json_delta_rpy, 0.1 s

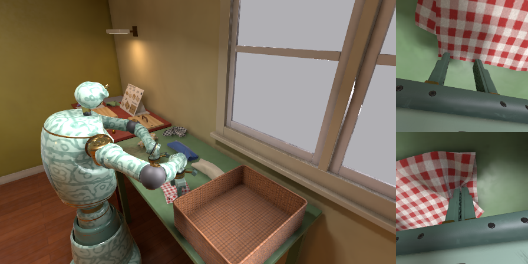R 383 -374 24, -1 -1 -100, -30 -95 1, 2. L 349 -175 20, 1 1 -100, -19 -98 -1, 42. Base. Camera -78 -1149 819, 55 72 -43, 80 -61 0

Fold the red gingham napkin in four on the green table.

{"right": {"grip": 0.00}}
